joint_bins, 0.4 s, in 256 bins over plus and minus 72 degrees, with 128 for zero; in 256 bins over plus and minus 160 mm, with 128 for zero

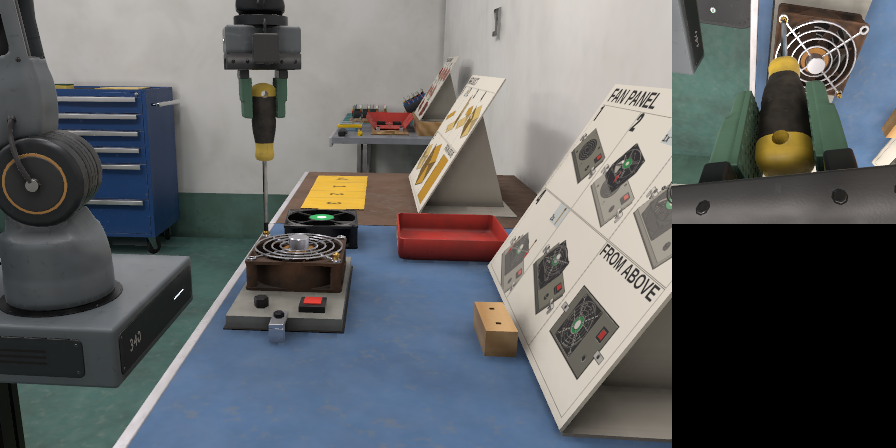R joints -12 -17 119 -1 78 -97, 335 55 231, 1 -2 -100, 95 33 0, 31. Torso joints 398. Base. Camera 503 -768 288, -8 97 -25, 100 9 1

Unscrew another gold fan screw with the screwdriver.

128 128 128 128 128 87 59 128 128 128 128
